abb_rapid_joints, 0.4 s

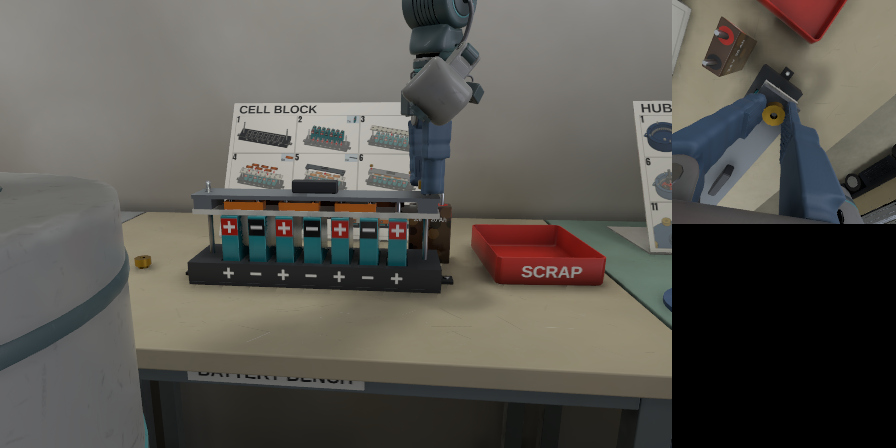R joints 54 47 89 0 45 -150, 392 -498 952, -1 1 -100, -99 -11 1, 24. Torso joints 264. Base. Camera -311 -275 1079, 96 -11 -25, -12 -99 -1
MoveAbsJ [54.0,46.5,88.5,0.0,45.3,-150.1], vmax, fine, tool0;
g_MoveTo 23.7;
Set_torso [263.8];
Set_base [0.0,0.0,0.0];

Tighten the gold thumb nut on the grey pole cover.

MoveAbsJ [53.1,45.9,90.1,-0.2,44.1,-99.6], vmax, fine, tool0;
g_MoveTo 0.0;
Set_base [0.0,-0.1,0.0];
